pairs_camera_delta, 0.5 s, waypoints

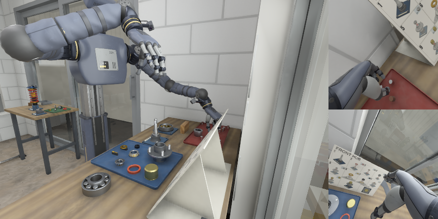R -48 -124 526, -2 97 24, 74 17 -65, 96, tips 15 -12 123, 21 106 124, 4 106 125, -13 107 122, -28 104 102. L 274 123 906, -3 97 25, -66 -20 72, 14, tips 15 -26 125, 15 -67 125, 6 -44 74, -10 -40 66, -21 -39 59. Base. Camera 426, 2 -97 -24

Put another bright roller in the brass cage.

R: position x=+0 y=+0 z=+0 | L: position x=+13 y=+37 z=-2 rotation rx=-0.5 ry=+0.8 rz=-0.3 grip=+1 thumb thumb_x=+0 thumb_y=+0 thumb_z=+0 index index_x=-1 index_y=+0 index_z=+0 middle middle_x=+0 middle_y=+0 middle_z=+0 ring ring_x=+0 ring_y=+0 ring_z=-1 little little_x=+0 little_y=+0 little_z=+0 | base forward=+0 left=+0 turn_left=+0.0
